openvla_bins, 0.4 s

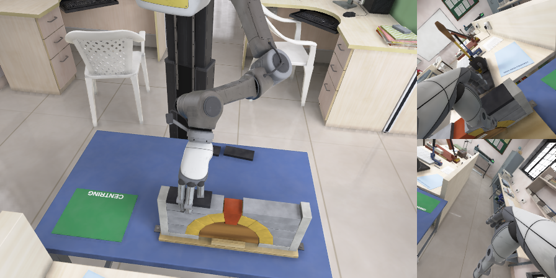R -659 -441 924, -4 75 66, -39 60 -70, 104, tips 9 -10 133, 25 112 135, 7 113 135, -11 113 131. L -49 144 769, -4 77 64, 13 -63 76, 67, tips 12 -9 134, 26 -93 135, 7 -92 135, -11 -45 65. Base. Camera 799, 4 -75 -66

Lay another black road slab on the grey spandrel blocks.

128 128 128 128 128 128 255 128 128 128 128 128 128 128 128 128 128 128 128 129 124 124 128 128 128 171 128 128 128 128 128 128 128 128 128 128 129 131 128 128 128
